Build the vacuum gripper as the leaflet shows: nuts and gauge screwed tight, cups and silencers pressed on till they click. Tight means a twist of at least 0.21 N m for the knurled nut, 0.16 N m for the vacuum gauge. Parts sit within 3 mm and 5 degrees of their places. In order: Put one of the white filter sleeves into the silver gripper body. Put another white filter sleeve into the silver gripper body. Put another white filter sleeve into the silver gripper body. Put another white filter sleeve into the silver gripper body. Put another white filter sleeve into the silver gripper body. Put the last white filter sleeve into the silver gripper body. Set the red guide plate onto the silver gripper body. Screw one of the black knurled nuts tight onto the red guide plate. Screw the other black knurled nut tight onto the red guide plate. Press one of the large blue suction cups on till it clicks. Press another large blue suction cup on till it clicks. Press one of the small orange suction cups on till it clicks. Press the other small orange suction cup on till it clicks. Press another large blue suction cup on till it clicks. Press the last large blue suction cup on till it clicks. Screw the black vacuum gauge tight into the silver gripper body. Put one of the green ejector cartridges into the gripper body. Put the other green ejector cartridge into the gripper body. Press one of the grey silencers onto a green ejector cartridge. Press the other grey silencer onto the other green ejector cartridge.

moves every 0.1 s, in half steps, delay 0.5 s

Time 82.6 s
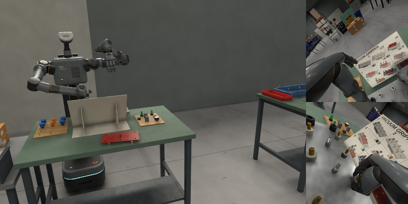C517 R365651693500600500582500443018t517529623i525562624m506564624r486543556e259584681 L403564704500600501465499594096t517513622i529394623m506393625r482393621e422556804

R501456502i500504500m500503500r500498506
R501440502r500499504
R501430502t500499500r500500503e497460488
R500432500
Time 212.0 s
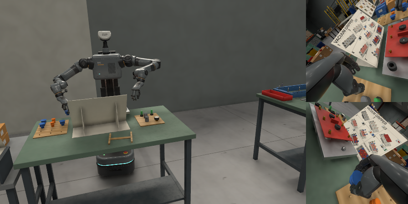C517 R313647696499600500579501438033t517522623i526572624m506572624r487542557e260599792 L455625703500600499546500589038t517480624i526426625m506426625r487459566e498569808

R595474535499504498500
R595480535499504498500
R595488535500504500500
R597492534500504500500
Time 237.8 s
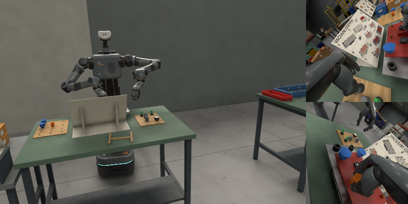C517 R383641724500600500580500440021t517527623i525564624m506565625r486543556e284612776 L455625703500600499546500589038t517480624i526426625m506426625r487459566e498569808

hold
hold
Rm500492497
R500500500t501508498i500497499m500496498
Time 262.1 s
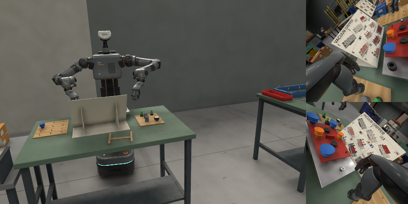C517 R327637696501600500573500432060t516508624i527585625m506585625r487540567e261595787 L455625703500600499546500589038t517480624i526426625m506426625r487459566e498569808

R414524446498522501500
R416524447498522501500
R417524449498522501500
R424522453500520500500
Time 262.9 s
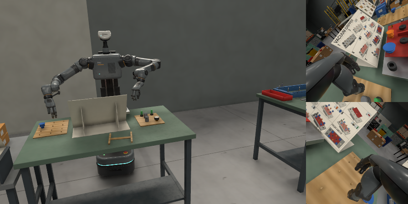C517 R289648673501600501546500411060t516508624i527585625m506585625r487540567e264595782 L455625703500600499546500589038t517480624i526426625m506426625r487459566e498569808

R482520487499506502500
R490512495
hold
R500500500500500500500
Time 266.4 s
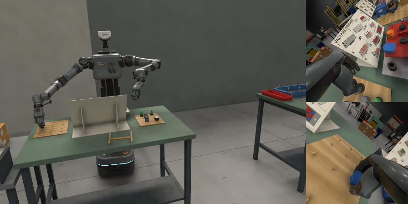C517 R272662661500600500531500405034t517520624i526570625m506571625r487540561e274597770 L455625703500600499546500589038t517480624i526426625m506426625r487459566e498569808

R596480531500494500500t502518496i499492498r500502499
R596480531502494499500t502518496m500490497
R596482531502494499500e498506509
R596482531499494498500
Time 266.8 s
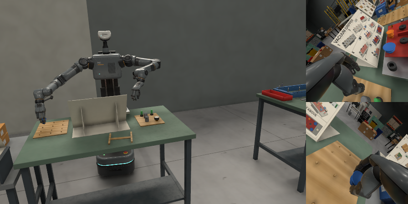C517 R279651663500600499532499405034t516520624i526570625m506571625r487541557e268596776 L455625703500600499546500589038t517480624i526426625m506426625r487459566e498569808

R596482531499494498500
R594480531502496499500
R594480529502496499500
R596482531500494500500
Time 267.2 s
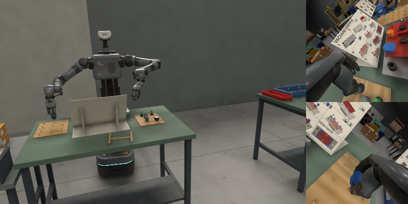C517 R300646670500600500536500407033t516521623i526570625m506571625r486543556e267599779 L455625703500600499546500589038t517480624i526426625m506426625r487459566e498569808

R596482531500494500500
R594480529502494499500
R594480529502494499500
R592482530500494500500
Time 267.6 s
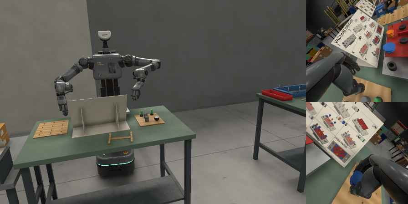C517 R318642676500600500538500408033t516521623i526570625m506571625r486543556e269601779 L455625703500600499546500589038t517480624i526426625m506426625r487459566e498569808

R585484528
R576484524500496500500
R564490521500496500500
R553498518499496498500
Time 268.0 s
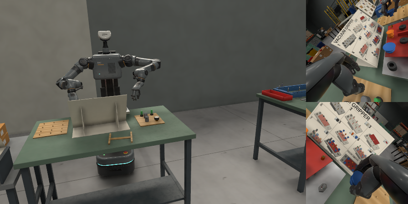C517 R339638683500600500542500409033t516521623i526570625m506571625r486543556e274604776 L455625703500600499546500589038t517480624i526426625m506426625r487459566e498569808

R537506514
R524512510502498499500
R511510503
hold
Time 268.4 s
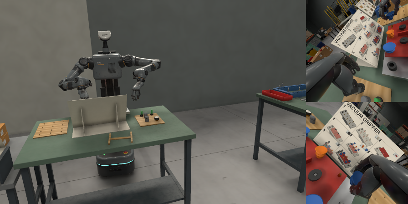C517 R359634690500600500545500411033t516521623i526570625m506571625r486543556e283607770 L455625703500600499546500589038t517480624i526426625m506426625r487459566e498569808

hold
hold
R498502501
R498506501
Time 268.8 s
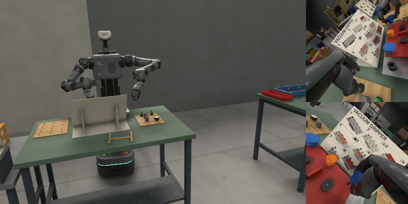C517 R366635693500600500547500412033t516521623i526570625m506571625r486543556e286609770 L455625703500600499546500589038t517480624i526426625m506426625r487459566e498569808

R500510500
R500510500
R500510500
R500510500
R500508500
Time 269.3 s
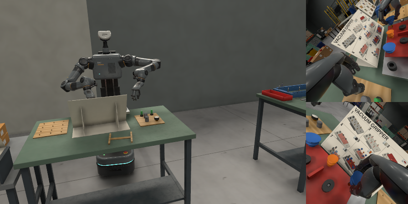C517 R366636693500600500547500412033t516521623i526570625m506571625r486543556e286609770 L455625703500600499546500589038t517480624i526426625m506426625r487459566e498569808

R500508500498500501500
R500510500
R500510500
R500510500
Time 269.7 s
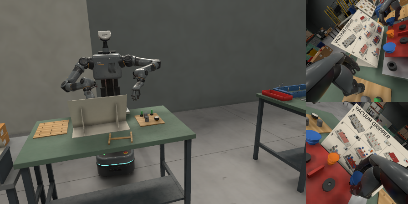C517 R366639693500600500547500412033t516521623i526570625m506571625r486543556e286609770 L455625703500600499546500589038t517480624i526426625m506426625r487459566e498569808

R500512500
R498510501
R500500500
R499500498
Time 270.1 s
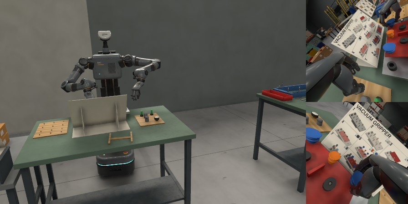C517 R366641693500600500547500412033t516520623i526570625m506571625r486543556e287610771 L455625703500600499546500589038t517480624i526426625m506426625r487459566e498569808

R499500498
hold
hold
hold
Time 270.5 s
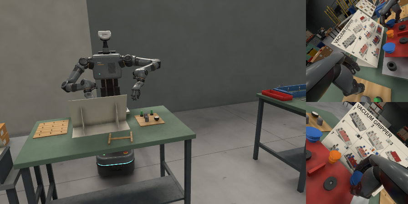C517 R366641693500600499547499412033t516520623i526570624m506571625r486543556e287610771 L455625703500600499546500589038t517480624i526426625m506426625r487459566e498569808

Rt501517497i500494499m500492498 L518512489500494500500t500501500
R498498499t500508499i500497500m500496499 L538526479500488500500t500506500i501494500m500494500
R499496498t500499500i500500499m500500499 L556540469500482500500t500509500i501491500m500491500
Rt500499500i500501500m500501500 L567546464500478500500
R500496500t500498500i500502500m500502500 L572550461500476500500
R498492501t500499500i500502500m500502500 L574550460500476500500
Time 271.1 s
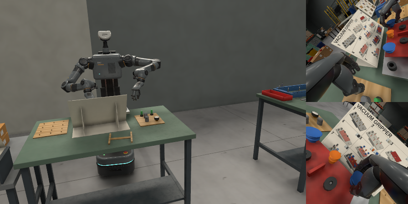C517 R366641693500600500547500412033t516520623i526569624m506571625r486543556e287610771 L455625703500600499546501589038t517480624i526426625m506426625r487459566e498570807

R498478501t500497500i500504500m500504500 L574550460500476500500
R498460499t500492500i501510500m500510500r500498504 L572548462498478501500
R487442491500502500500t500489500i501513500m500512500r500497506 L567544464498480499500
R473430485500504500500i501510500r500498507 L560540468499480498500
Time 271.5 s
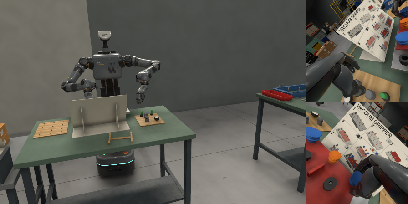C517 R366641692500600500547500412037t517518624i526571624m506572625r486543556e287610771 L468634696500600500532500595054t517488624i527418625m506417625r487459566e496575804

R456428477502506499500t500497500i500505500r500499506 L549534473499484498500
R443428469502508499500m500501500r500500505 L540530478499486498500
R438430466500510500500t500502500 L525526485
R438432466500510500500 L514524492498496501500
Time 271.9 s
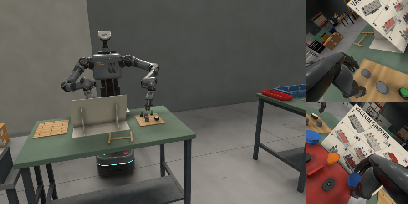C517 R366637692500600500547500412046t517514624i526576625m506577625r486543557e286609770 L482644688499600500518500598056t517489624i527417625m506417625r487459566e493580800

R441432467501510502500
R443434469501508502500 L502504499
R446440472500508500500 L500500500
R453446474500506500500
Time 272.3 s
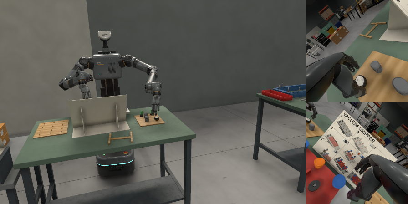C517 R356619686501600500542500409062t517507624i527585625m506585625r487540566e282601766 L494652682500600501505499600056t517489624i527417625m506417625r487459566e487585792

R458456477500506500500
R465464479500506500500
R475480484
R480492489500502500500
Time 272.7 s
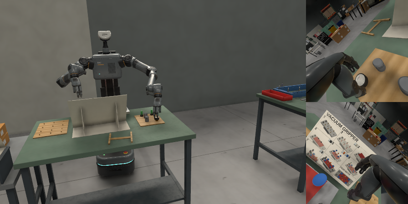C517 R344607679500600500537500407061t517508624i527585625m506585625r487540567e280596763 L495655681499600500504500600056t517489624i527417625m506417625r487459566e487586792

R490500495500502500500
hold
hold
hold
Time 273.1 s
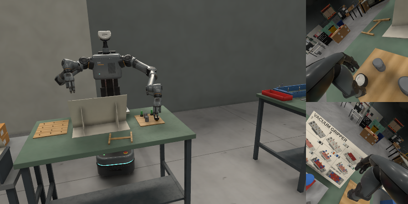C517 R334596674500600500532500405061t517508624i527585625m506585625r487540567e279590761 L495655681500600500504500600056t517489624i527417625m506417625r487459566e487586792

L502514499
L504528499501500498500
L502532499
L499524498
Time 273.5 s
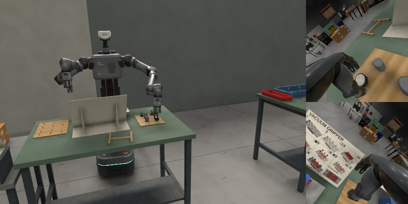C517 R332596672500600501531501405061t517508624i527585625m506585625r487540567e279590761 L495655681500600500504500600056t517489624i527417625m506417625r487459566e487586792

L500514500
hold
hold
hold
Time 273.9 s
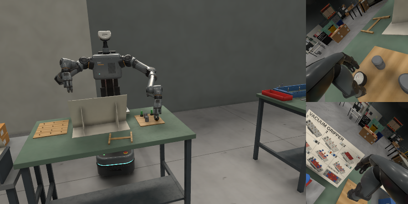C517 R333596672500600500531500405061t517508624i527585625m506585625r487540567e279590761 L496659681500600500504500600056t517489624i527417625m506417625r487459566e485587791

Lt500495500i500503500m500503500
Lt500489500i499508500m500509500
Lt500486500i499512500m500512500
Li499512500m500512500
Lt500498499i500502499m500502499
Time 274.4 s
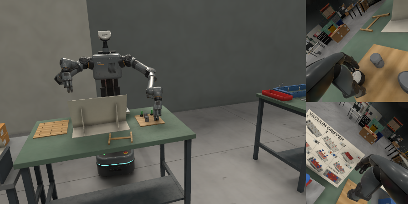C517 R333596672500600501531500405061t517508624i527585625m506585625r487540567e279590761 L495661681501600500504500600056t517489624i527417625m506417625r487459566e484588790

Lt501494498i500501499m500502498r500500498
Lt501487497i500502499m500503498r500500497
Lt501486497i500504499m500505498
Lt501487497i500507499m500507498r500500497
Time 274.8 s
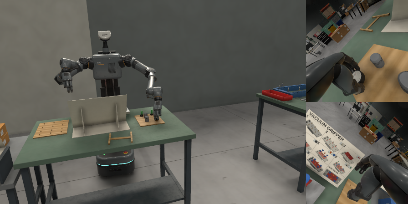C517 R333596672500600501531500405061t517508624i527585625m506585625r487540567e279590761 L495661681501600500504500600037t517479624i526427625m506426625r487459566e484588790

Lm500508498r500500497
Lt501487497
Lr500500497
Lt501486497
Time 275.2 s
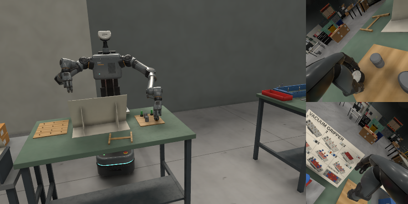C517 R333596672500600501531501405061t517508624i527585625m506585625r487540567e279590761 L495662681501600500504500600035t517477623i526426624m506426624r487459564e484588790

Li499507499r500499497
hold
L498498501
Lr500499498
hold
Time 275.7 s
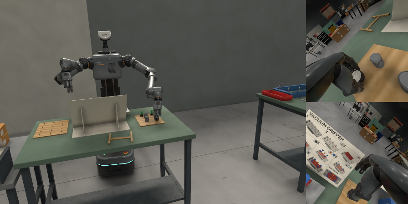C517 R333596672500600501531500405061t517508624i527585625m506585625r487540567e279590761 L495661681501600500504500600035t517477623i526427624m506426624r487459560e484588790

hold
L498478501
L495456504500498500500e520476513
R499498502 L476440511498496501500
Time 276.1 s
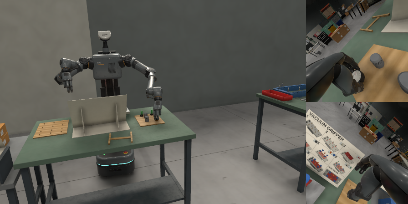C517 R333596672500600501531500405061t517508624i527585625m506585625r487540567e279590761 L495661681501600500504500600035t517477623i526427624m506426624r487458558e484588790

R499498502 L452438520500496500500
L429446529501494502500
L413456531501490502500
L405468532500490500500
L403470530500490500500
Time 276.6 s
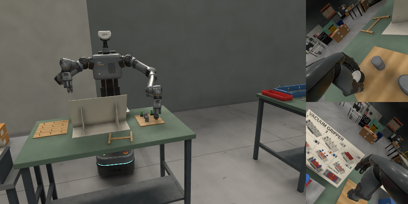C517 R333596672500600501531501405061t517508624i527585625m506585625r487540567e279590761 L495657681501600500503500600035t517477623i526427624m506426624r486458556e486586791

L404472528501490502500
L404472528501490502500
L401472526502492501500e492504486
L403472524502492499500
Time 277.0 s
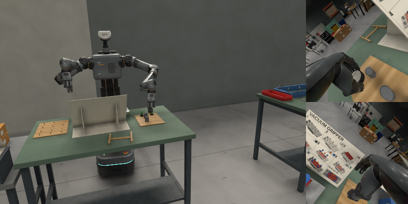C517 R332596673500600501531501405061t517508624i527585625m506585625r487540567e279590761 L481645687500600500498500600035t517477623i526427624m506426624r486458556e492582799

L400470521500490500500
L400472521500490500500
L401470518500490500500
L401472516502490501500e463514452
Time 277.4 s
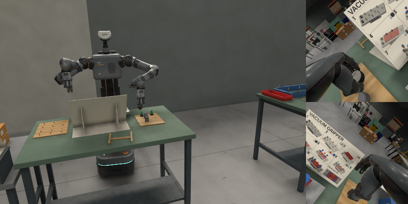C517 R332596673500600501531501405061t517508624i527585625m506585625r487540567e279590761 L457638693500600499489501599035t517477623i526427624m506426624r486458556e492584800

L398480515502490501500e453514447
L398490513500490500500e445518447
L395496512500490500500e436520446
L396498509500490500500e431518447
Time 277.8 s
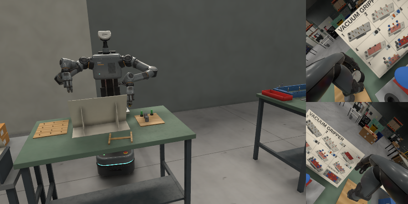C517 R332596673500600501531501405061t517508624i527585625m506585625r487540567e279590761 L435632698500600499482501598035t517477623i526427624m506426624r486458556e486588793

L393498506500492500500e422516447
L395500505500490500500e417512451
L395500503500490500500e412508455
L396500501500490500500e409502460
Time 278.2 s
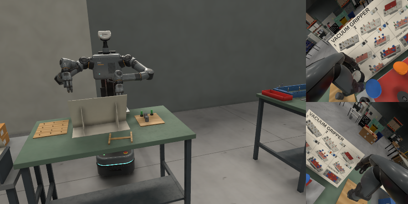C517 R333596672500600500531500405061t517508624i527585625m506585625r487540567e279590761 L416628700500600500475500597035t517477623i526427624m506426624r486458556e478590785

L396500501500490500500e405498465
L396500499501490502500e402494470
L395500497501490502500e404476471
L398504494498492501500e410454470
